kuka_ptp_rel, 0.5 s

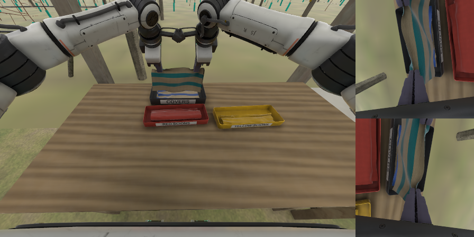R joints 99 16 -86 67 -110 79 -38, 687 -87 210, 54 1 -84, 84 1 54, 2. L joints 99 16 -86 68 69 -80 -36, 684 84 210, 54 1 -84, -84 -1 -54, 2. Torso joints 355. Base. Head 0 49. Camera 148 0 471, 66 0 -75, 0 -100 0

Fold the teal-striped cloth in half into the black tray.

R: PTP_REL {A1 -3.07, A2 -3.90, A3 -2.85, A4 -9.59, A5 -10.89, A6 -15.02, A7 -0.12}
R: GRIP(0.0)
L: PTP_REL {A1 -3.02, A2 -3.65, A3 -3.01, A4 -9.45, A5 -11.06, A6 14.62, A7 0.19}
L: GRIP(3.1)
